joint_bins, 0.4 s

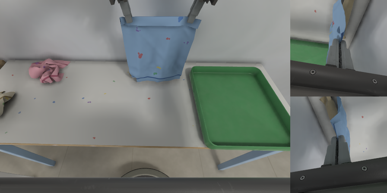R joints 128 17 -115 77 -72 40 63, 605 -152 336, 9 20 -97, -100 2 -9, 2. L joints 127 5 -114 68 -70 42 66, 607 55 335, 8 -20 -98, 100 -2 9, 2. Torso joints 642. Base. Head 0 55. Camera 122 0 567, 57 0 -82, 0 -100 0

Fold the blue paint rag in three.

128 128 128 128 128 128 128 7 128 128 128 128 128 128 128 7 128 128 128 128 128 128
